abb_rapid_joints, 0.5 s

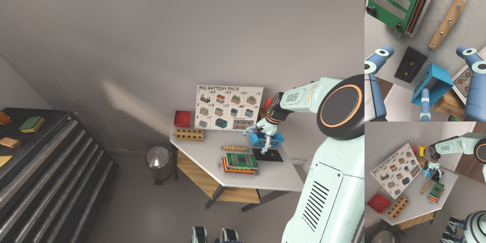R joints 20 27 93 3 54 -21, 474 -174 123, -3 1 -100, 100 0 -3, 126, tips 0 -71 146, 61 36 147, -61 36 147. Torso joints 253. Base. Camera 54 215 682, 69 5 -72, 7 -100 0
MoveAbsJ [19.5,27.1,92.8,3.3,53.6,-21.2], vmax, fine, tool0;
g_MoveTo 125.8;
Set_thumb [0.0,-71.4,146.5];
Set_index [61.1,35.6,147.0];
Set_middle [-61.0,35.6,147.1];
Set_torso [252.7];
Set_base [0.0,0.0,0.0];

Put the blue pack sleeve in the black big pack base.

MoveAbsJ [23.4,37.7,74.2,4.0,60.3,-25.5], vmax, fine, tool0;
Set_thumb [0.0,-70.4,146.5];
Set_index [61.5,35.7,146.9];
Set_middle [-61.3,35.9,147.0];
